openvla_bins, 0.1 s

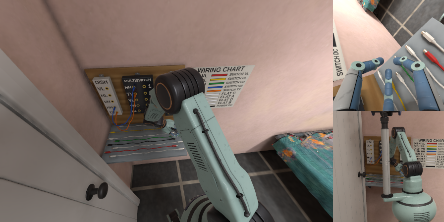R 78 134 770, 66 38 65, -69 66 31, 26, tips 0 -21 147, 18 11 147, -18 10 147. Base. Head -25 43. Camera 1544, 0 -73 -69

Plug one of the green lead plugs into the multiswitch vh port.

131 135 133 129 132 132 46 128 128 128 128 128 128 128 128 128 128 128 128 128 128
